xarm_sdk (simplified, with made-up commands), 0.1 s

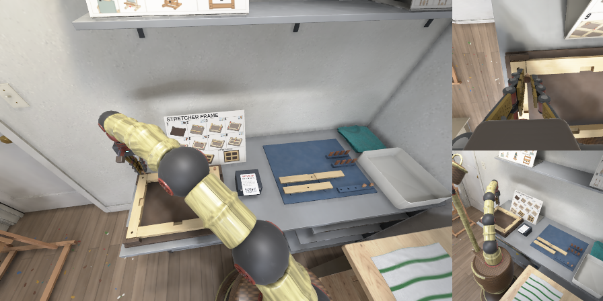R 538 592 940, -1 -2 -100, 13 -99 2, 12. Base. Camera 56 199 1613, 66 -1 -75, -1 -100 1
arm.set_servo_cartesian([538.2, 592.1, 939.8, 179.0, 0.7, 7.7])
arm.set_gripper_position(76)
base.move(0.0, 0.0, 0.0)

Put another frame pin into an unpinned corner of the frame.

arm.set_servo_cartesian([539.9, 617.6, 919.2, 179.6, 0.3, 7.7])
arm.set_gripper_position(1)
base.move(0.2, 0.0, 0.0)
